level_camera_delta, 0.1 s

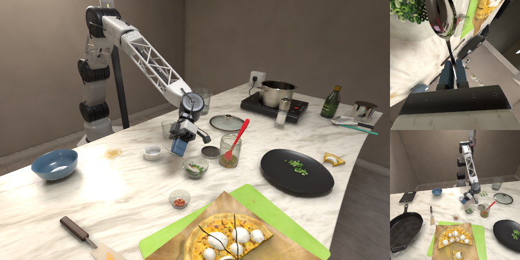R -49 396 550, -23 53 -82, 60 -58 -54, 9. Camera 508, 1 49 87, 100 -3 0

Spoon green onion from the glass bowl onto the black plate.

R501514494499491497491
